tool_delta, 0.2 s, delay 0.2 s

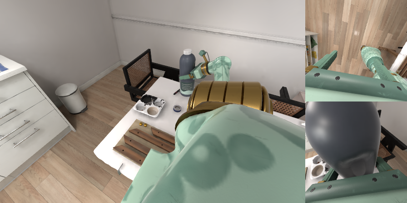R 205 421 656, -59 58 56, 64 -8 76, 88. L -482 181 -313, 0 100 0, 47 0 88, 110. Base. Head -62 45. Camera 1363, 0 71 70, 100 0 0

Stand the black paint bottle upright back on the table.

R464517467505520503496 L500499500 B500500500 E500500
